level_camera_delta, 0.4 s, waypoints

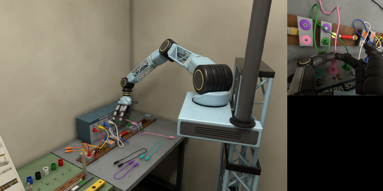R -140 732 1596, -8 93 -36, -47 -35 -81, 0, tips 0 -11 158, 30 94 176, 0 8 161, -30 94 176. Base. Camera 832, 0 32 95, 100 -1 0

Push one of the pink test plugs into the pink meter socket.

R494494505501500501500t500521484i500500500m500468474r500500500 B500500500
